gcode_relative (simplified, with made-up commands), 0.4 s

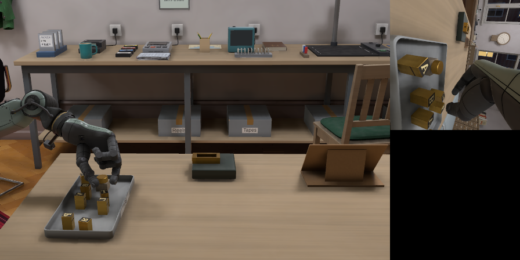R 574 -103 70, 30 -76 -57, 93 36 0, 11, tips 19 35 149, 20 77 150, 8 52 90, -13 48 80. Base. Camera 825 -1101 550, -3 94 -33, 100 3 -1

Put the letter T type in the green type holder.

G91 G1 X-0.5 Y-0.2 Z-2.9 A0.0 B0.0 C0.0 S13.2
